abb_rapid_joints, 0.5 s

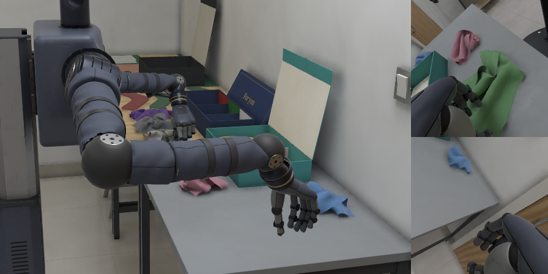R joints -22 79 15 107 91 -52 -21, 453 -429 963, 0 0 -100, 86 51 0, 26, tips 15 26 124, 21 68 125, 4 67 125, -12 68 122, -28 69 109. L joints 20 59 -14 61 98 -94 -107, 423 505 841, 0 -3 -100, -4 100 -3, 25, tips 15 -19 124, 15 -74 126, 6 -44 74, -10 -40 66, -21 -39 59. Torso joints 742. Base. Camera -38 -1567 1556, 25 92 -31, 97 -25 2
T_ROB_R: MoveAbsJ [-21.5,79.0,15.1,107.0,90.8,-51.6,-21.3], vmax, fine, tool0;
T_ROB_R: g_MoveTo 26.1;
T_ROB_R: Set_thumb [15.1,26.4,124.3];
T_ROB_R: Set_index [20.9,67.5,125.2];
T_ROB_R: Set_middle [4.1,67.5,125.3];
T_ROB_R: Set_ring [-12.5,67.7,121.8];
T_ROB_R: Set_little [-27.9,69.2,109.5];
T_ROB_L: MoveAbsJ [19.7,58.6,-14.3,60.5,97.5,-93.8,-107.0], vmax, fine, tool0;
T_ROB_L: g_MoveTo 24.5;
T_ROB_L: Set_thumb [15.0,-19.4,124.3];
T_ROB_L: Set_index [15.3,-74.3,125.7];
T_ROB_L: Set_middle [6.0,-43.5,74.0];
T_ROB_L: Set_ring [-9.7,-40.2,65.7];
T_ROB_L: Set_little [-21.3,-39.4,59.3];
Set_torso [741.6];
Set_base [0.0,0.0,0.0];

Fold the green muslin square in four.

T_ROB_R: MoveAbsJ [-21.6,78.9,15.1,107.1,90.7,-51.6,-21.3], vmax, fine, tool0;
T_ROB_R: g_MoveTo 26.7;
T_ROB_R: Set_thumb [15.0,26.2,124.3];
T_ROB_R: Set_index [20.7,68.2,125.4];
T_ROB_R: Set_middle [4.2,66.8,125.4];
T_ROB_R: Set_ring [-12.4,67.4,121.7];
T_ROB_R: Set_little [-27.9,68.6,109.5];
T_ROB_L: MoveAbsJ [19.7,58.7,-14.2,60.3,97.5,-93.9,-107.3], vmax, fine, tool0;
T_ROB_L: g_MoveTo 24.6;
T_ROB_L: Set_thumb [15.1,-19.6,124.3];
T_ROB_L: Set_index [15.2,-74.4,125.6];
T_ROB_L: Set_middle [5.8,-44.0,74.5];
T_ROB_L: Set_ring [-9.7,-40.2,65.8];
T_ROB_L: Set_little [-21.1,-39.5,59.3];
